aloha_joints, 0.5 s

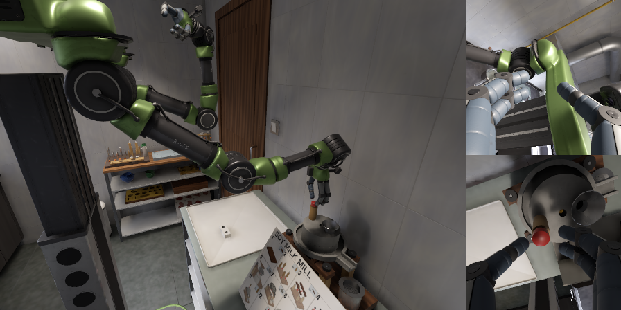R joints 6 45 57 37 -96 102, 729 -226 341, -1 -5 -100, -20 -98 5, 36, tips 0 -27 146, 12 26 147, -12 26 146. L joints 0 57 127 142 -64 148, 280 44 958, -51 -84 -19, -55 14 82, 34, tips 0 26 145, 12 -25 147, -12 -25 147. Torso joints 828. Base. Camera 155 -781 805, 35 86 -36, 92 -38 -1
[0.001, 1.002, 2.223, 2.483, -1.116, 2.581, 0.27, 0.000, 0.026, 0.145, 0.012, -0.025, 0.147, -0.012, -0.025, 0.147, 0.101, 0.792, 0.993, 0.652, -1.682, 1.777, 0.28, 0.000, -0.027, 0.146, 0.012, 0.026, 0.147, -0.012, 0.026, 0.146, 0.828, 0.000, 0.000, 0.000]

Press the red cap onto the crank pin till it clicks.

[0.001, 1.001, 2.219, 2.484, -1.119, 2.579, 0.27, 0.000, 0.026, 0.145, 0.012, -0.025, 0.147, -0.012, -0.025, 0.147, 0.157, 0.776, 0.968, 0.698, -1.677, 1.714, 0.28, 0.000, -0.026, 0.145, 0.012, 0.026, 0.147, -0.012, 0.026, 0.146, 0.828, 0.000, 0.000, 0.000]
